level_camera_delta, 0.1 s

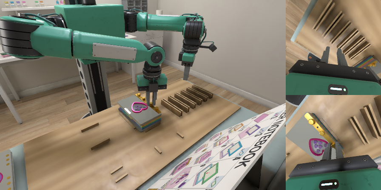R 33 376 517, 0 100 0, 99 0 14, 14. L 208 328 665, 0 100 -1, -38 -1 -93, 24. Base. Camera 449, 0 55 84, 100 0 0

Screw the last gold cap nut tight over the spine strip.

R501500500500554500486 L500500500 B500500500
